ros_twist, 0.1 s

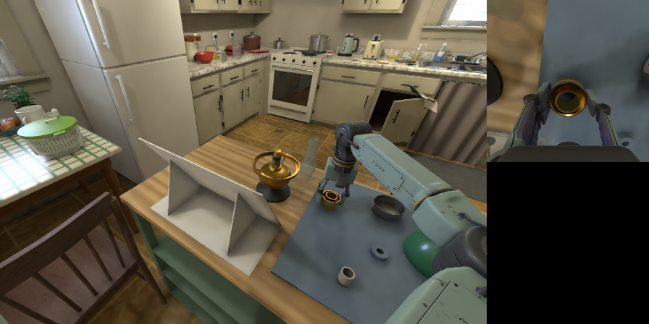R 824 23 850, 0 0 -100, 13 -99 0, 57. Base. Head 29 35. Camera 233 42 1364, 72 39 -58, 48 -88 0

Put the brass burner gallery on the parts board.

twist: {linear: {x: 0.000, y: 0.000, z: -0.011}, angular: {x: 0.00, y: 0.00, z: 0.00}}
gripper: {position: 0.046}
cmd_vel: {linear: {x: 0.000, y: 0.000}, angular: {z: 0.00}}
head: {pan: 0.00, tilt: 0.00}
